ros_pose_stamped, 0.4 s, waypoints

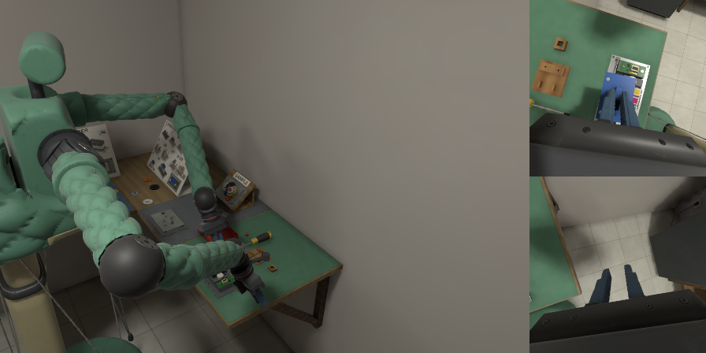R 469 -650 175, 32 -33 -89, -7 -94 32, 25. L 530 -301 126, 5 -46 -89, -100 -5 -3, 11. Base. Camera -128 -1397 1177, 54 68 -49, 80 -60 4
right_pose: {position: {x: 0.4694, y: -0.6503, z: 0.1748}, orientation: {x: 0.972, y: -0.007, z: 0.165, w: 0.168}}
right_gripper: {position: 0.0247}
left_pose: {position: {x: 0.5305, y: -0.3012, z: 0.1257}, orientation: {x: 0.700, y: -0.673, z: 0.181, w: 0.155}}
left_gripper: {position: 0.0107}
base: {forward: 0.0000, left: 0.0000, turn_left: 0.000}

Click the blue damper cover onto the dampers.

right_pose: {position: {x: 0.4699, y: -0.6509, z: 0.1754}, orientation: {x: 0.972, y: -0.007, z: 0.165, w: 0.168}}
right_gripper: {position: 0.0242}
left_pose: {position: {x: 0.5130, y: -0.2942, z: 0.1089}, orientation: {x: 0.684, y: -0.688, z: 0.170, w: 0.173}}
left_gripper: {position: 0.0000}
base: {forward: 0.0001, left: 0.0001, turn_left: 0.000}
